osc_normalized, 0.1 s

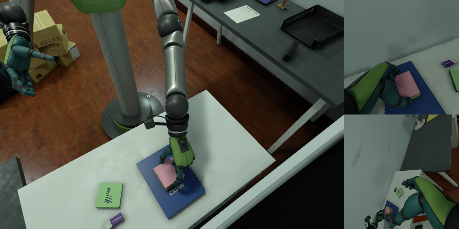R 535 -184 289, 68 70 -21, 60 -70 -40, 96, tips 15 -12 123, 21 106 124, 4 106 125, -13 107 122, -28 104 102. L 817 132 50, 15 -40 -91, -94 -33 -1, 48, tips 16 -4 124, 15 -90 125, 6 -45 63, -10 -42 56, -22 -42 51. Camera 1031 86 714, -54 14 -83, 23 97 1

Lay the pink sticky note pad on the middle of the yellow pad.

[0.000, 0.000, 0.000, 0.000, 0.000, 0.000, -1.00, 0.000, 0.000, 0.000, 0.000, 0.000, 0.000, 0.000, 0.000, 0.000, 0.000, 0.000, 0.000, 0.000, 0.000, 0.000, 0.002, -0.002, -0.029, 0.000, 0.000, 0.000, 0.32, 0.000, 0.000, 0.000, 0.000, 0.000, 0.000, 0.000, 0.000, 0.000, 0.000, 0.000, 0.000, 0.000, 0.000, 0.000]
